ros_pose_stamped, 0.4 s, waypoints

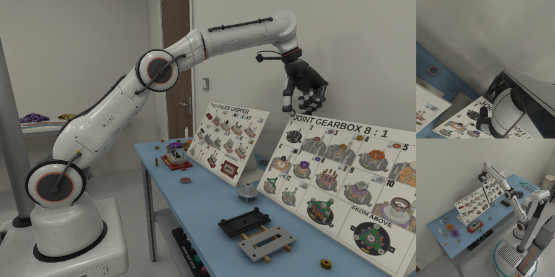R 773 -82 251, -23 -20 -95, 97 -2 -24, 15, tips 24 41 155, 24 93 156, 9 61 105, -14 57 94, -30 55 85. Base. Camera 163 -618 387, 43 86 -26, 89 -45 -1
pose: {position: {x: 0.7733, y: -0.0821, z: 0.2509}, orientation: {x: -0.697, y: -0.699, z: 0.157, w: 0.011}}
gripper: {position: 0.0147}
thumb: {thumb_x: 0.0242, thumb_y: 0.0410, thumb_z: 0.1548}
index: {index_x: 0.0243, index_y: 0.0926, index_z: 0.1564}
middle: {middle_x: 0.0091, middle_y: 0.0614, middle_z: 0.1049}
ring: {ring_x: -0.0139, ring_y: 0.0571, ring_z: 0.0939}
little: {little_x: -0.0301, little_y: 0.0554, little_z: 0.0848}
base: {forward: 0.0000, left: 0.0000, turn_left: 0.000}

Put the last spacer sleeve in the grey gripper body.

pose: {position: {x: 0.7739, y: -0.0821, z: 0.2394}, orientation: {x: -0.698, y: -0.699, z: 0.155, w: 0.010}}
thumb: {thumb_x: 0.0243, thumb_y: 0.0409, thumb_z: 0.1548}
index: {index_x: 0.0241, index_y: 0.0926, index_z: 0.1564}
middle: {middle_x: 0.0090, middle_y: 0.0614, middle_z: 0.1050}
ring: {ring_x: -0.0140, ring_y: 0.0570, ring_z: 0.0931}
little: {little_x: -0.0297, little_y: 0.0555, little_z: 0.0849}
base: {forward: 0.0000, left: -0.0002, turn_left: 0.000}
